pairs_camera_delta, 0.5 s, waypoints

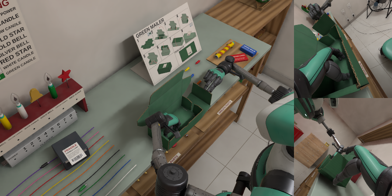R 297 -34 1382, -59 81 0, -25 -18 -95, 96, tips 15 -12 123, 24 106 124, 6 106 125, -10 41 66, -22 39 59. L 111 161 1334, -1 64 77, -66 57 -49, 56, tips 15 -12 125, 24 -82 125, 6 -82 125, -10 -40 66, -21 -39 60. Base. Camera 1142, 0 -64 -76

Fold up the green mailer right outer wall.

R: position x=-20 y=+28 z=-1 rotation rx=-1.5 ry=+0.0 rz=+0.7 thumb thumb_x=+0 thumb_y=+0 thumb_z=+0 index index_x=+0 index_y=+0 index_z=+0 middle middle_x=+0 middle_y=+0 middle_z=+0 ring ring_x=+0 ring_y=+0 ring_z=+0 little little_x=+0 little_y=+0 little_z=+0 | L: position x=-1 y=+12 z=+12 rotation rx=-0.4 ry=+0.3 rz=+0.2 grip=-2 thumb thumb_x=-2 thumb_y=-4 thumb_z=-1 index index_x=+0 index_y=-2 index_z=+0 middle middle_x=+0 middle_y=-2 middle_z=+1 ring ring_x=+0 ring_y=+0 ring_z=-1 little little_x=+0 little_y=+0 little_z=+0 | base forward=+0 left=+0 turn_left=+0.0
